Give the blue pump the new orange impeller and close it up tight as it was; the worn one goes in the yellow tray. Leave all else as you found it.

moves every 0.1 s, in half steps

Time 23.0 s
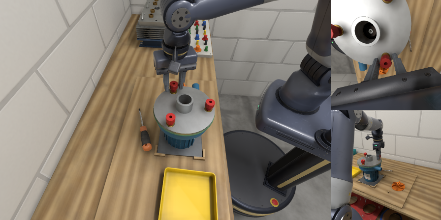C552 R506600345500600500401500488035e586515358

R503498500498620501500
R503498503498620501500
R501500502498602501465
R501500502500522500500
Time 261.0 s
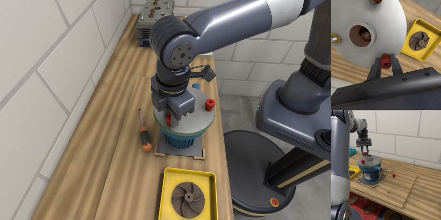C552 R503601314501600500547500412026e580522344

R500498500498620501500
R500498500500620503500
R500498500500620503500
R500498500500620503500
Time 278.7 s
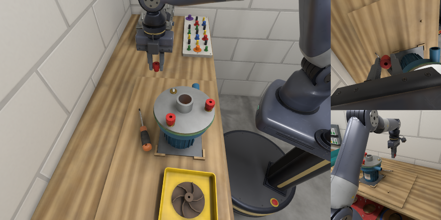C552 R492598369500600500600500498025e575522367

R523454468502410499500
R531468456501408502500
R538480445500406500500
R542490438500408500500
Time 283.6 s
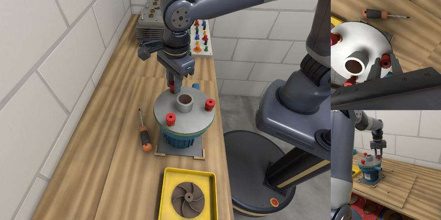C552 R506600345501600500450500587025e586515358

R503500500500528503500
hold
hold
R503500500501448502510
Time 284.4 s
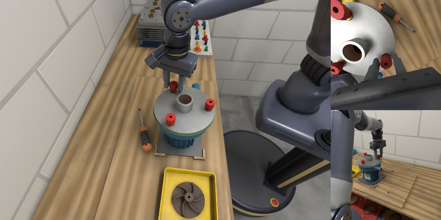C552 R506600345500600500411500546035e586515358

R501500502500378500500
R503498500501380502500
R503498500501380502500
R503498500500378500500
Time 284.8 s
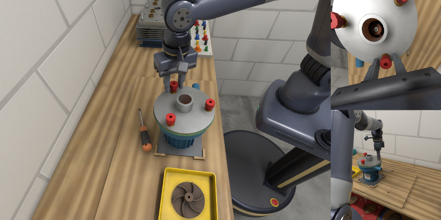C552 R506600345500600500409500459035e586514358

R501498502502380499500
R501498502502380499500
R503500500500378500500
R501500502500378500500
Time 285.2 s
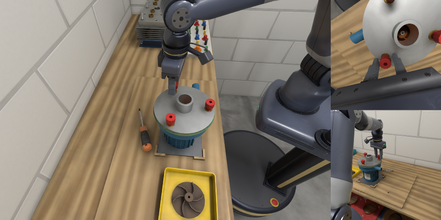C552 R506600345500600500475500403035e586515358

R501498502501378502500
R503498500501380502500
R504498502502378499500
R501498502502380499500
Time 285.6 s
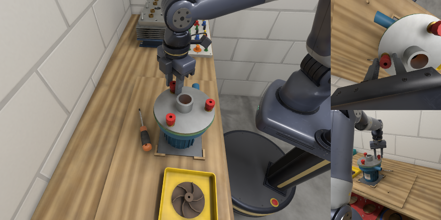C552 R506600345500600500569500428035e586515358

R501498502500380500500
R503498500501380502500
R503498500501380502500
R503500500502380499500
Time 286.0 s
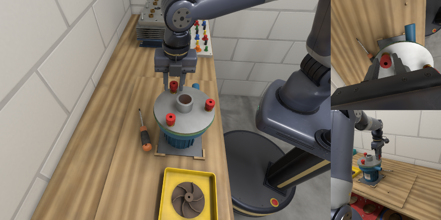C552 R506600345500600500600500509035e586515358

R501500502502382499500
R501498502500380500500
R503498503500396500465
R504498502500478500500
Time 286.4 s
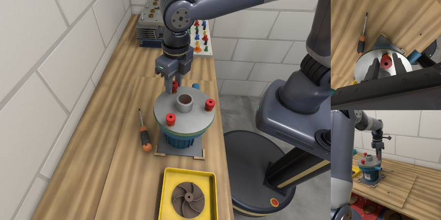C552 R506600345500600500559500581035e586515358

R503498500498570501500
R503498500498610501500
R503498500498618501500
R503498500498620501500
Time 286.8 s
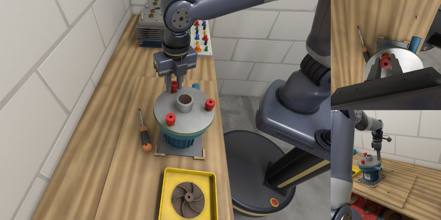C552 R506600345500600500593500537025e586515358

R503498500498620501500
R503498500498622501500
R503498500498622501500
R503498500498622501500
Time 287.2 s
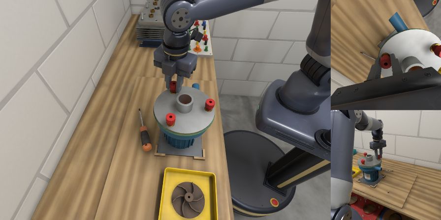C552 R506600345500600500587500450025e586515358

R503498500498620501500
R503498500500618503500
R503498500500620503500
R503498500498620501500
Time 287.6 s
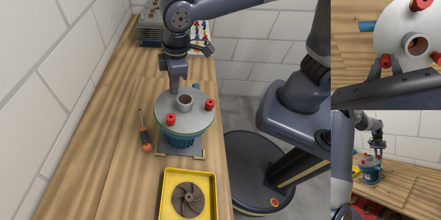C552 R506600345501600500516500401025e586515358

R503498500500620503500
R503498500500622503500
R503498500498620501500
R503498500498620501500
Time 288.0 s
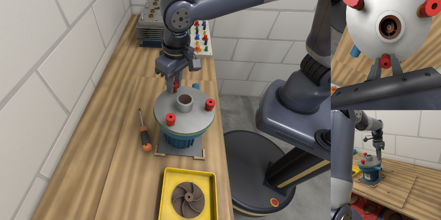C552 R506600345500600500425500434025e586515358

R503498500498620501500
R502498499498622501500
R502498499498622501500
R502498499500620503500
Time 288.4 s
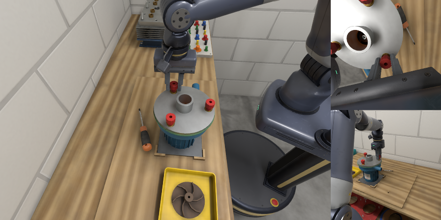C552 R506600345501600500402501518025e585515358

R503498500500620503500
R503498500500620503500
R503498500500614503500
R503498500500570503500
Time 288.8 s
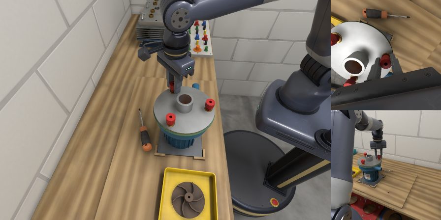C552 R506600345501600500442500582025e585515358

hold
R503498500500504503500
hold
R503498500501492502510
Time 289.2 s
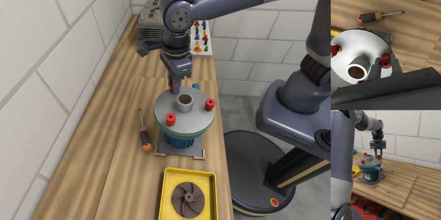C552 R506600345501600500461500592025e586515358

R503498500501450502500
R501498502500404503500
R501498502500384503500
R501498502500380500500
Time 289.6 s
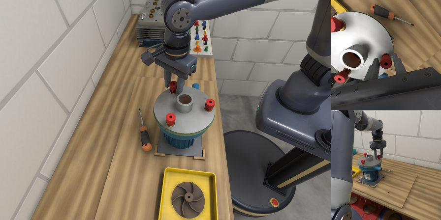C552 R506600345500600500417500556035e586515358

R501498502502378499500
R501500502501380502500
R503500500501378502500
R503498500502380499500
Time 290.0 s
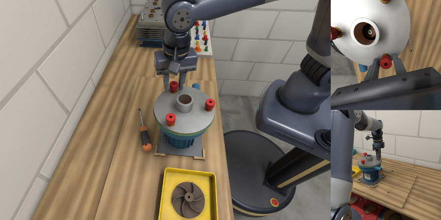C552 R506600345499600500405499469035e586515358

R501498502502380499500
R501498502500378500500
R501498502500380500500
R501498502500382500500
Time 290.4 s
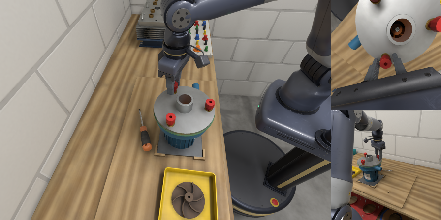C552 R506600345500600500465500406035e586515358

R503500500502382499500
R504498502503378500500
R503498500501378502500
R501498502500378500500
